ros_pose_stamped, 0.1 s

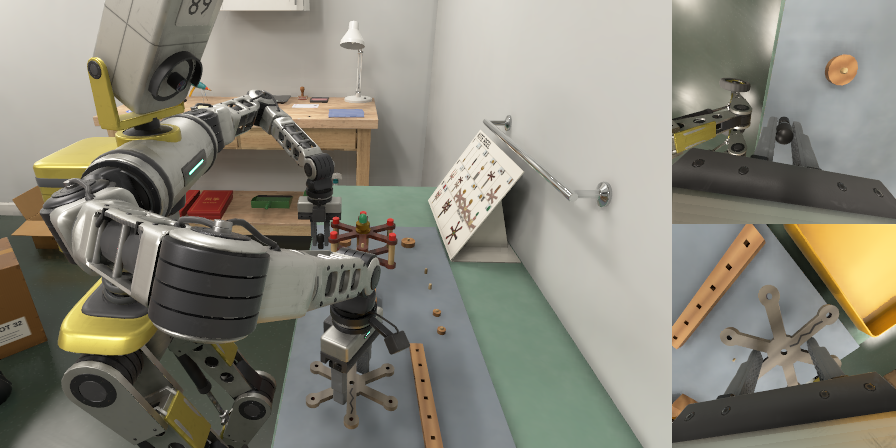R 390 -194 844, 0 0 -100, -51 -86 0, 62. L 305 312 827, 0 0 -100, 100 0 0, 20. Base. Camera 383 -717 1386, -3 90 -44, 100 3 0
right_pose: {position: {x: 0.3901, y: -0.1939, z: 0.8438}, orientation: {x: 0.965, y: -0.263, z: 0.000, w: 0.001}}
right_gripper: {position: 0.0623}
left_pose: {position: {x: 0.3052, y: 0.3118, z: 0.8269}, orientation: {x: 0.707, y: 0.707, z: 0.002, w: 0.001}}
left_gripper: {position: 0.0201}
base: {forward: 0.0000, left: 0.0000, turn_left: 0.000}

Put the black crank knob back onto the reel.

right_pose: {position: {x: 0.3900, y: -0.1939, z: 0.8440}, orientation: {x: 0.965, y: -0.263, z: 0.000, w: 0.001}}
right_gripper: {position: 0.0578}
left_pose: {position: {x: 0.3052, y: 0.3118, z: 0.8759}, orientation: {x: 0.707, y: 0.708, z: 0.000, w: -0.001}}
left_gripper: {position: 0.0000}
